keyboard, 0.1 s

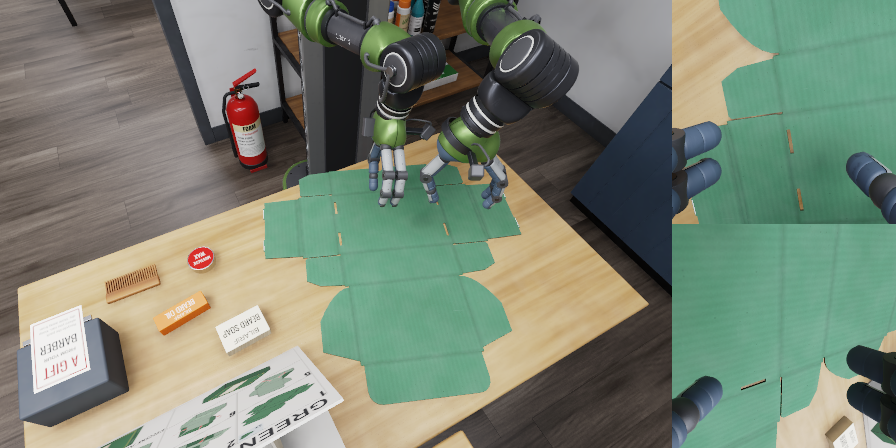R 91 567 470, -6 83 -55, 21 -53 -82, 71, tips 0 -45 144, 12 44 146, -12 44 146. L 222 526 425, 14 98 -15, -98 16 14, 72, tips 0 45 145, 12 -44 146, -12 -44 146. Base. Camera 1517, 1 82 57, 100 -1 0

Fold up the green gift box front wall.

R> d10 r12 w24 k2 l2 x1 L> a11 r4 w10 q4 j2 x1
